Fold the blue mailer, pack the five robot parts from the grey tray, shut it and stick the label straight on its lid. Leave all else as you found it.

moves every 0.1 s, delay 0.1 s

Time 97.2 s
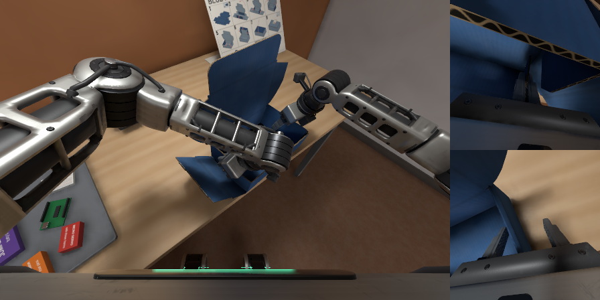C554 R551610356478591535585500553070e605560278 L498608318454577543433501426002e457540305 E500555

R493500504504493503500e512468508
R492501502503493503500e510460512
R495501501502495502480e507460512
R497500499501498501500e503476507
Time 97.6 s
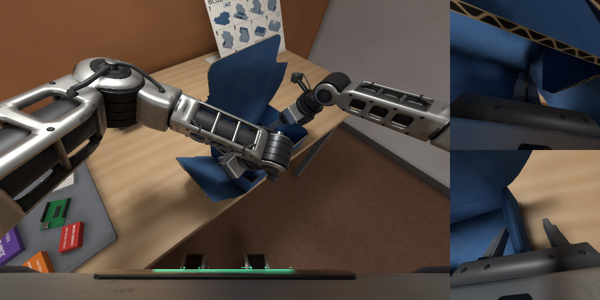C554 R548610356471589537579500561051e609545283 L498608318453577543433501426002e457540305 E500555

R499498499501500500473e502491501
R496499497
R500500499500501499473
hold
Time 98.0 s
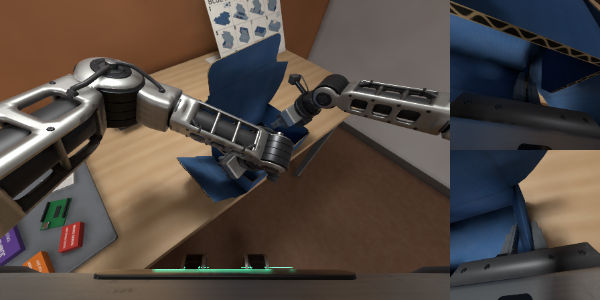C554 R546609355470588537579500562021e609542283 L499608318454577544432502426002e457540305 E500555

R499502499
hold
hold
hold
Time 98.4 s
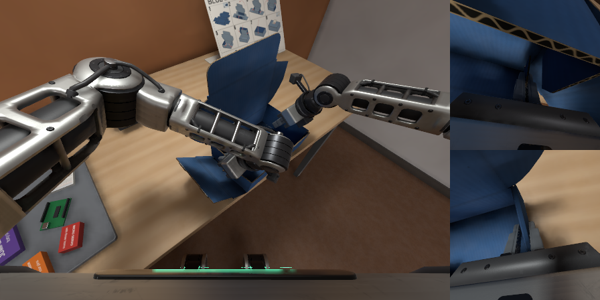C554 R546609355470588537579500562016e609542283 L498608318454577544433502426002e457540305 E500555

hold
hold
hold
hold
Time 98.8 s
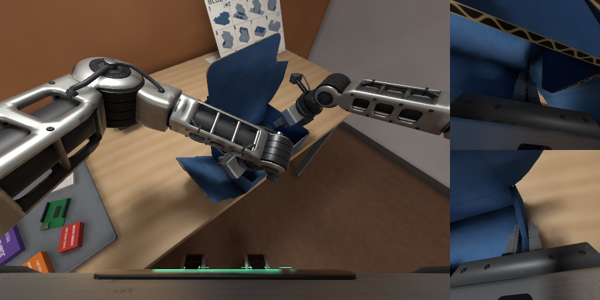C554 R547609355471588537578500562013e609542283 L498608318454577544432502426002e457540305 E500555

hold
hold
hold
hold
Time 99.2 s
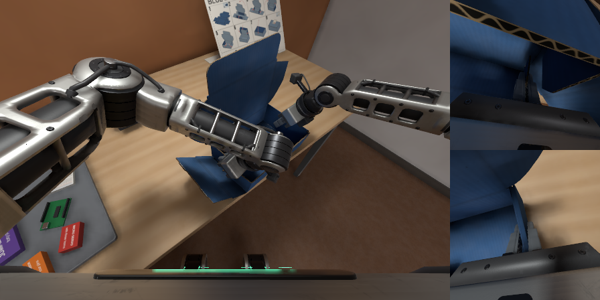C554 R547609355471588537578500562011e609542283 L498608318454577544433502426002e457540305 E500555

hold
hold
hold
hold
